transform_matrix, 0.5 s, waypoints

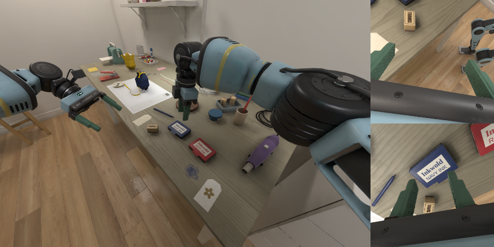R 637 32 96, -4 10 -99, -92 -38 0, 48. L 584 306 109, -14 -76 -64, -98 18 1, 110. Camera 245 4 402, 73 4 -68, 5 -100 0
right matrix: 0.378 -0.925 -0.040 0.637 -0.920 -0.380 0.099 0.032 -0.106 0.000 -0.994 0.096; gripper: 0.048
left matrix: -0.108 -0.984 -0.142 0.584 -0.628 0.178 -0.758 0.306 0.771 0.007 -0.637 0.109; gripper: 0.110

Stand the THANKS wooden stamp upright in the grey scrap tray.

right matrix: 0.059 -0.997 -0.040 0.621 -0.818 -0.071 0.571 0.133 -0.572 -0.001 -0.820 0.076
